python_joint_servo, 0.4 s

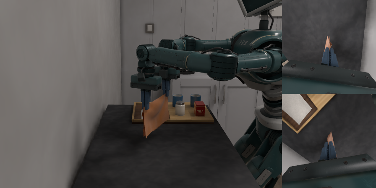R joints 91 -4 -86 73 -90 94 7, 446 97 189, 1 0 -100, -94 35 -1, 2. L joints 93 51 -90 87 -88 92 -74, 517 300 189, 1 0 -100, 94 -34 2, 2. Torso joints 392. Base. Camera 396 1457 543, 12 -96 -25, -99 -12 0
right.servo_j([1.591, -0.061, -1.497, 1.281, -1.578, 1.645, 0.130])
right.gripper.move(0.002)
left.servo_j([1.629, 0.897, -1.562, 1.518, -1.543, 1.613, -1.292])
left.gripper.move(0.002)
torso.move(0.392)
base.move(0.000, 0.000, 0.000)

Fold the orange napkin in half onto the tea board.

right.servo_j([1.597, 0.189, -1.509, 1.416, -1.618, 1.619, -0.190])
right.gripper.move(0.005)
left.servo_j([1.621, 0.756, -1.548, 1.593, -1.585, 1.573, -0.884])
left.gripper.move(0.005)
